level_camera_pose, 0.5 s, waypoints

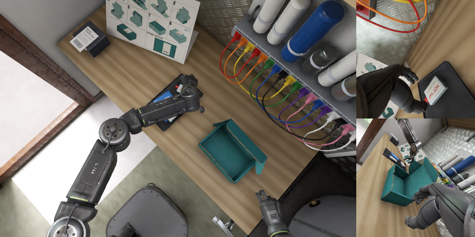R 303 904 -109, 7 96 27, -21 -25 95, 38, tips 13 14 104, 20 65 106, 5 65 105, -8 33 56, -18 33 50. L 36 988 368, -36 91 19, -45 0 -89, 49, tips 12 -8 104, 20 -71 105, 5 -70 105, -8 -34 55, -18 -32 50. Base. Camera 1059, 0 98 22, 100 0 0
R576726223507596527479475595038t500500500i500500500m500500500r500500500l500500500 L509747342464591519455500411049t500500500i500500500m500500500r500500500l500500500 B500500500

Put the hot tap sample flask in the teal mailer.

L509756342464591519455500411055t500503500i500497500m500497500l500500499
